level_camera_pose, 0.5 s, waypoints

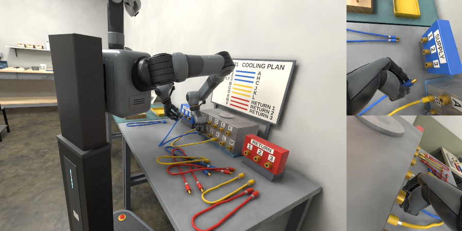R 200 404 988, 3 98 18, 40 15 -91, 9, tips 17 37 121, 25 63 124, 6 62 124, -14 43 57. L 65 348 1075, 81 57 -16, 39 -71 -58, 9, tips 16 -32 123, 24 -57 126, 6 -57 124, -13 -42 57. Base. Camera 1279, 2 30 95, 100 -8 0
R550601497503598518540515409009t500500500i500500500m500500500r500500500 L516587519581557484539429442009t500500500i500500500m500500500r500500500 B500500500

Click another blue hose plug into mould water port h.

R552601498502597523540520411000t504525488i499483494m500485493 L517587519580557484539429442000t505467485i498523490m500515492r500501501
